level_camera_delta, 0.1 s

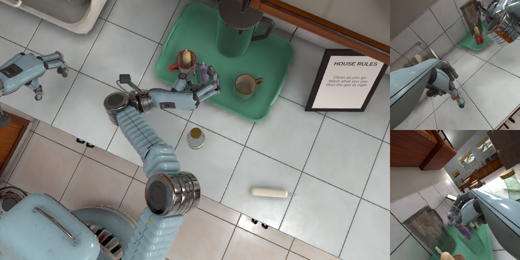R 25 891 292, 41 23 88, 91 -14 -39, 18, tips 17 70 127, 26 104 127, 8 104 127, -10 64 58, -22 63 51. L -393 913 265, -3 98 -18, -59 -16 -79, 75, tips 16 -43 128, 25 -135 128, 7 -135 128, -9 -63 71, -20 -61 63. Camera 1049, 0 99 15, 100 0 0

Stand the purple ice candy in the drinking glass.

R500529500500500500485t503517494i498489498m499490497r500500500l500500500 L501501500500500500499t500500500i500500500m500500500r500500500l501500500
